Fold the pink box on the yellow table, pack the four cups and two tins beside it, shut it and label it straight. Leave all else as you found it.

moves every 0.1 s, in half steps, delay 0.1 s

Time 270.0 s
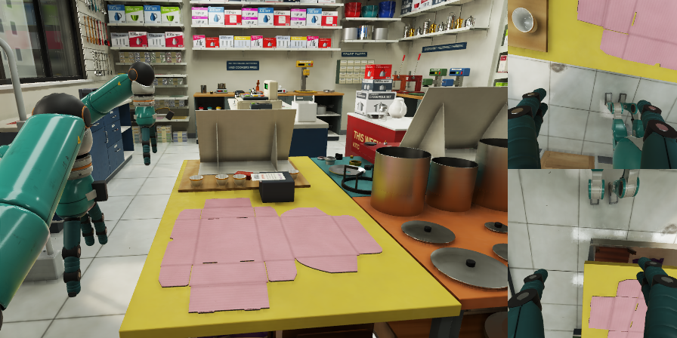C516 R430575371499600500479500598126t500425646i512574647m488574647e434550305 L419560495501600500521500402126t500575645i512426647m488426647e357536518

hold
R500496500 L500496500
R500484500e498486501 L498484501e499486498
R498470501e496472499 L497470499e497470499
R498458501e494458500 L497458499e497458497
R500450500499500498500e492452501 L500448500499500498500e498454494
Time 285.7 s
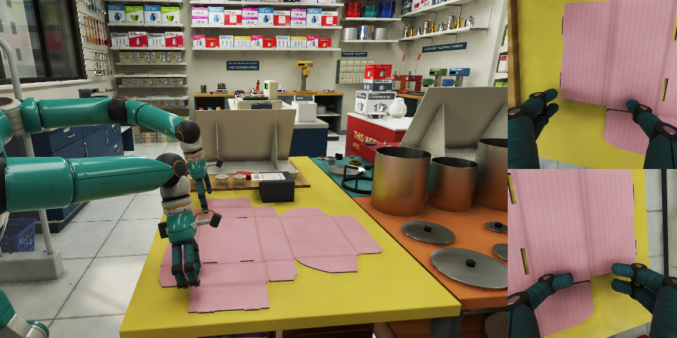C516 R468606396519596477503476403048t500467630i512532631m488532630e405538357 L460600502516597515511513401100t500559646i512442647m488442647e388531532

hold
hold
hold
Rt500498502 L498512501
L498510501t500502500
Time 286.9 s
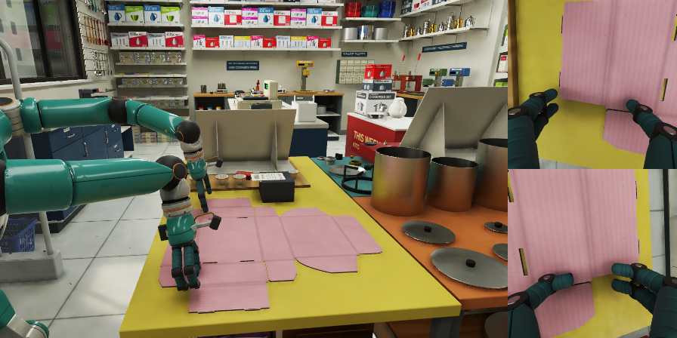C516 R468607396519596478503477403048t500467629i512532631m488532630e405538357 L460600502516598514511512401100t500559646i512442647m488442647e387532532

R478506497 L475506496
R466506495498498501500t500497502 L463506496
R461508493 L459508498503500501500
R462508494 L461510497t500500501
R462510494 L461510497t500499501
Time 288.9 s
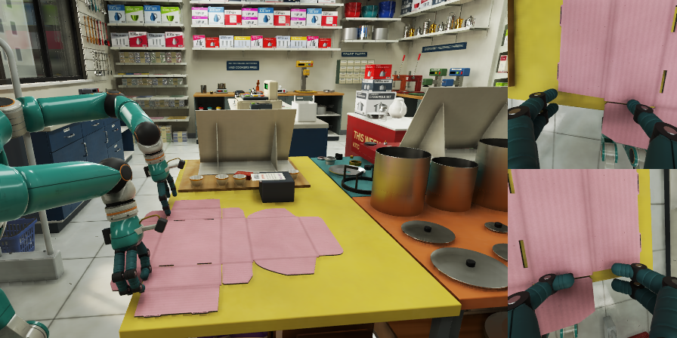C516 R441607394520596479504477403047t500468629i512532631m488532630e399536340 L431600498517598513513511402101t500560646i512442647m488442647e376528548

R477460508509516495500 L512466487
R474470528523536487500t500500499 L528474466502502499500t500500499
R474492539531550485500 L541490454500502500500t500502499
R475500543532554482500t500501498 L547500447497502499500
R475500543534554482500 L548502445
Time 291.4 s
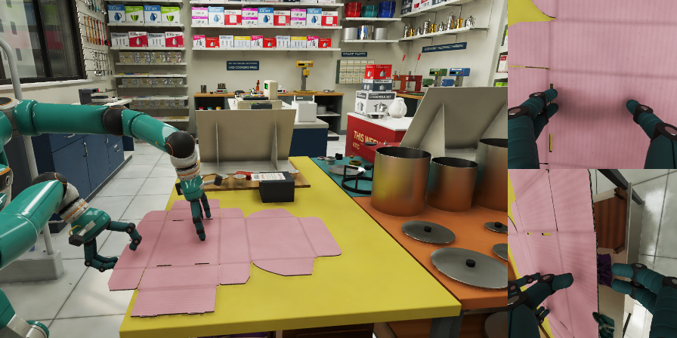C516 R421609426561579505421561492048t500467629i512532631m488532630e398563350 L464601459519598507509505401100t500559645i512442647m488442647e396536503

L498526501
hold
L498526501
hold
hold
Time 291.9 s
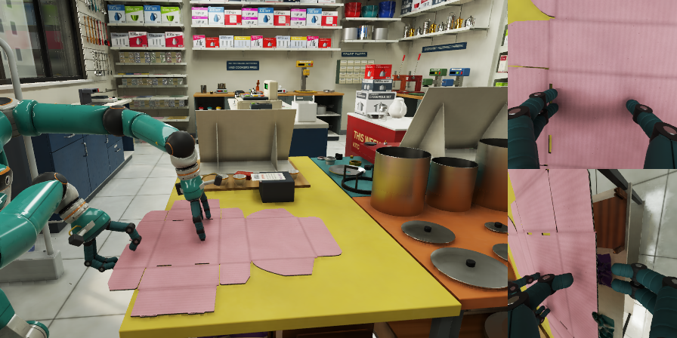C516 R421610426561579505421561492048t500467629i512532631m488532630e397563350 L464601459520598505509503400100t500558646i512442647m488442647e396537504

R520500503 L498526501
R539498507502502499500 Lt500503500
R541488507501502502500e508480506
R532476506500502506500 L498528501
R527462503500502511500
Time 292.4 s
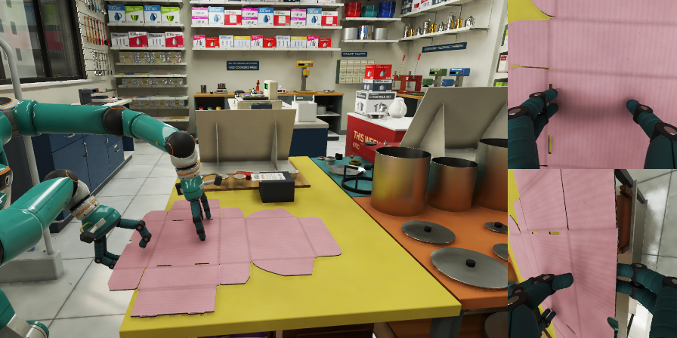C516 R427608427560580504420560493048t500467629i512532631m488532630e398561350 L464602459520598505509503400100t500559645i512442647m488442647e396537505

R522454501499500515500i500500499
R526448501500500513500m500498500
R533448503500500506500i500497498
R540454505501500504500m500495499 Lt500502501
R548464504501500504500i500495498m500494499
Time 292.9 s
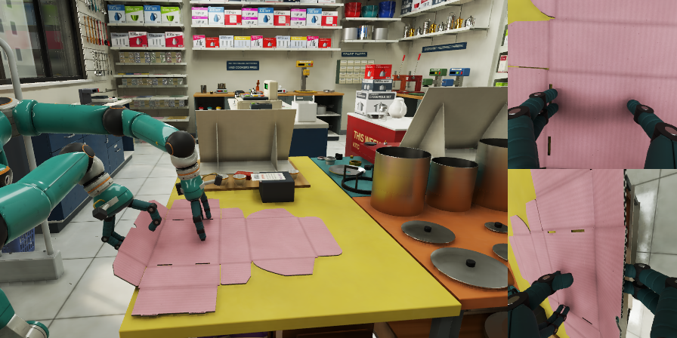C516 R434596428552585504415552493052t500467629i512536631m488536631e401553352 L464601459520598504509503400101t500560645i512442647m488442647e396537505

R555474506i500494498m500493499
R560484506499500504500i500493498 Lt500501501
R560496506497500516500m500493498
R559510504499500526500i500494499m500493498
R550518503499500526500m500493498
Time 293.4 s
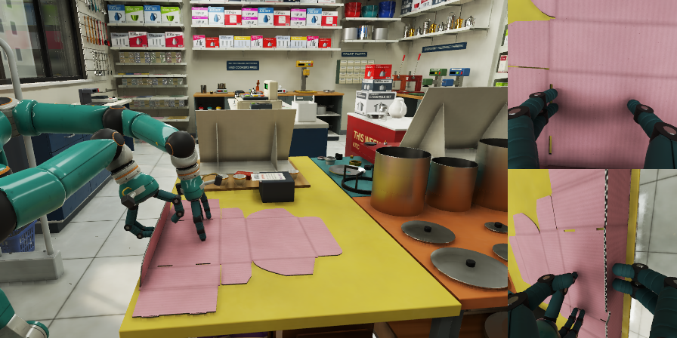C516 R447592429543590503410543492049t500467629i512532630m488533631e404548355 L464602459520598504510503400102t500560646i512442647m488442647e396537505

R541522502499500520500 L497528499t500500501
R533520503499500515500
R526520501500500511500
R517514500500500506500m500498500 Lt500500501
Ri500499500 Lt500499500
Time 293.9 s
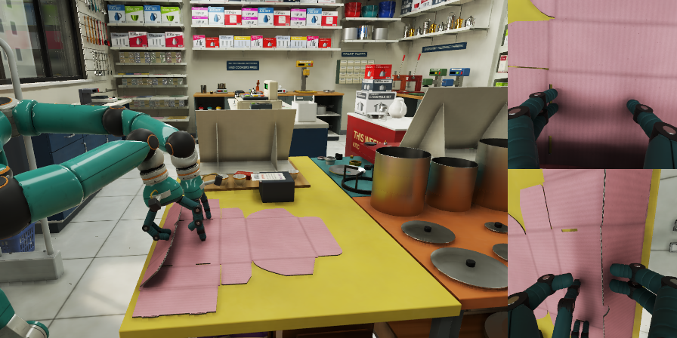C516 R454597430527596502404528492046t500467629i512530630m488529629e405548362 L464601459520598504509502400101t500560646i512442647m488442647e396537504

Rm500499500
Ri500499500m500499500
R504504499499500496500i500500501m500500501 L496528501
R484490497501500485500m500500501 Lt500500501
R464474494501502474500i500500501
R455456488501502474500m500501501
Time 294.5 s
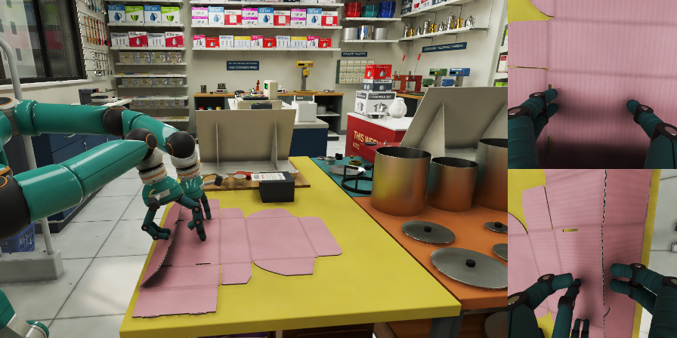C516 R453595430532595503406532492046t500467629i512530630m488530630e405548361 L464602459520598504509502400100t500559645i512442647m488442647e396537504

R459440481503498478500i500501500e493470456
R472432463501486480500i500501500m500501500
R482436445501470485500i500501500 L494526500
R500448428500454489500 L488514496510502505500
R515458418500442489500 L476502487511506507500
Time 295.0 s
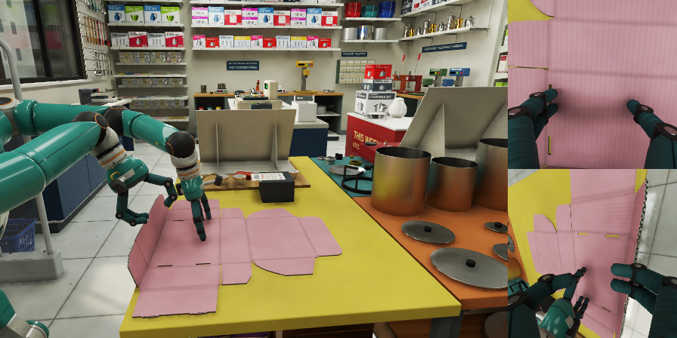C516 R444578422550586510416551483048t500467629i512531631m488531631e401541344 L464602459520598504510502400101t500560645i512442647m488442647e396537505

R526472425502436489500 L453498470507510508500
R535486437504436488500 L436498459505512509500
R546504450504438488500 L435498462503512508500
R552516462504438488500 L442500468500510506500
R557526469504440488500 L450502480499506504500t500500499
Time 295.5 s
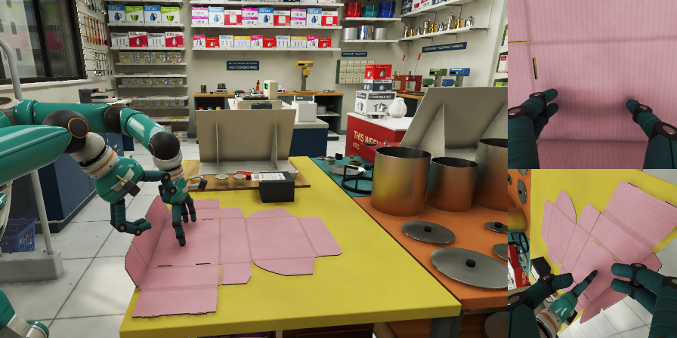C516 R451572404544580540444559443048t500467629i512532631m488532631e384537320 L452601451515599506501505400100t500559646i512442647m488442647e396535506

R560532472506442487500 L456504490
R560536477507442489500 L460504495
R560536478505442490500 L458504496
R555532480505448490500 L459502498
R543526485503458490500 L465502498
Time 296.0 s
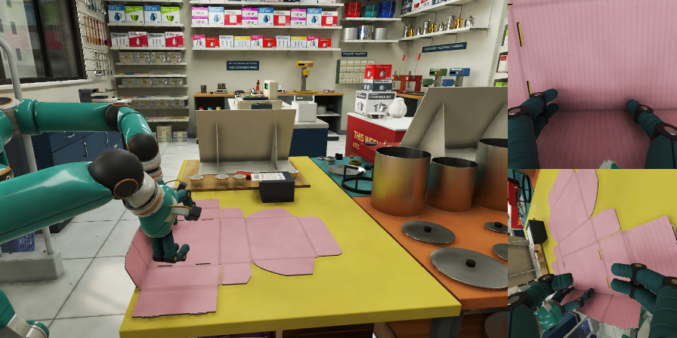C516 R467580397521574564487567427048t500467629i512532631m488532631e389546326 L439601448514599505498505400100t500559645i512442647m488442647e395535510

R536524487503466490500 L466502495501498502500
R534522488502470493500 L469502496
R524516491501476496500 L469502496
L469502496
R501504497 L466500495t500500501
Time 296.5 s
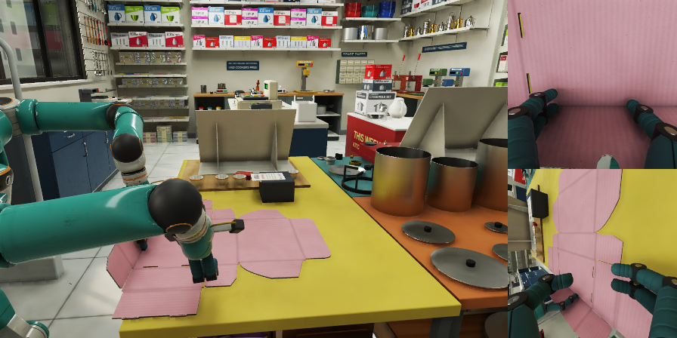C516 R476585394503570571516570430048t500467629i512532631m488532631e400547345 L430601447513599506499506400100t500559645i512442647m488442647e395534513

L466500495
R501502497500500500500 L475502496
L489502500
Lt500498500i500501500m500501500
Lt500494500i500504500m500504500
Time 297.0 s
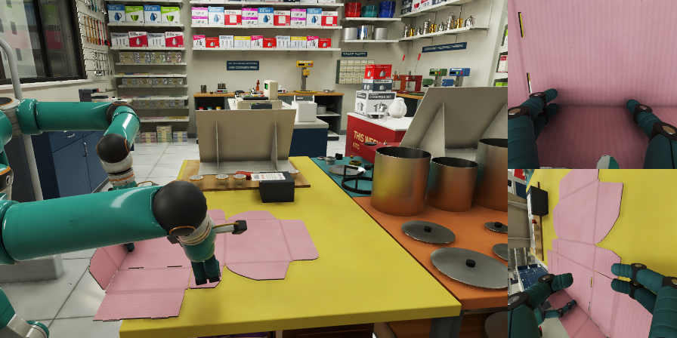C516 R476586394502570571517570430048t500467629i512532631m488532631e401547346 L423601446513599505499506400100t500559646i512442647m488442647e394534514

Lt500491500i500505500m500505500
R497512497502502499500 L500502500504498499500
R495532491504504501500 L504502499511496496500t500498500
R495542487504506501500 L505502496517494494500t500501500i500499500m500501500
R496544489504504501500 L505504496520494495500t500507500i500496500m500496500
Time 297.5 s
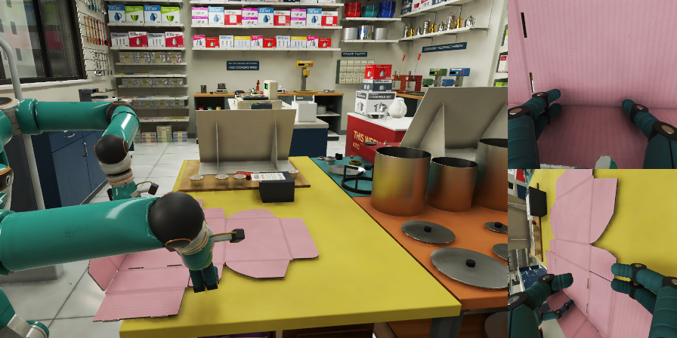C516 R475590393504569572515571431048t500467629i512532631m488532631e399549344 L423601446515598511501511401089t500552646i512446647m488446647e395534512

R498540494504502499500 L505504496516494496500t500508500
R499528503502502499500 Lt500509499
L500502500504500499500t500507499
hold
R500502500
